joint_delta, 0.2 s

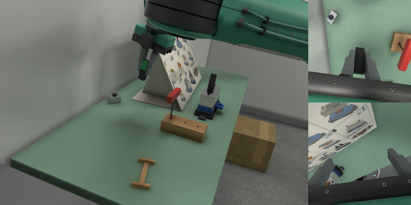R joints 95 27 -83 82 -86 100 -124, 658 -125 1029, -1 0 -100, 0 -100 0, 110. L joints 110 63 -109 114 88 -81 -27, 556 342 969, 18 4 -98, -96 -22 -19, 19. Torso joints 579. Camera 27 927 1217, 58 -71 -41, -74 -67 12

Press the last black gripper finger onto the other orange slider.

L534501532563555440567481
